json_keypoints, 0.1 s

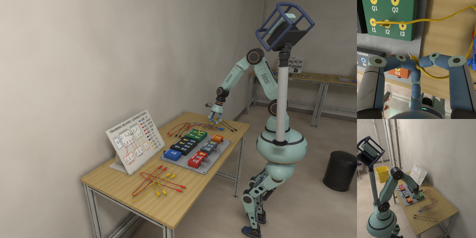R 422 77 942, 16 26 -95, -40 -87 -30, 9, tips 0 -10 129, 13 6 132, -12 6 132. Base. Camera -194 1598 1661, 48 -78 -39, -85 -52 0
{"arm": {"points": [402.0, 45.6, 1055.9, 427.2, 89.1, 946.1, 415.9, 64.4, 937.4], "thumb": [0.0, -9.6, 129.3], "index": [12.8, 6.2, 131.9], "middle": [-11.8, 5.6, 132.1]}, "base": [0.0, 0.0, 0.000]}

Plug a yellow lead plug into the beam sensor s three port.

{"arm": {"points": [403.4, 59.2, 1064.8, 420.8, 90.6, 949.9, 413.4, 72.5, 945.6], "thumb": [0.0, -8.3, 129.8], "index": [-1.3, 2.2, 121.9], "middle": [3.2, 2.5, 121.1]}, "base": [0.0, -0.1, 0.000]}
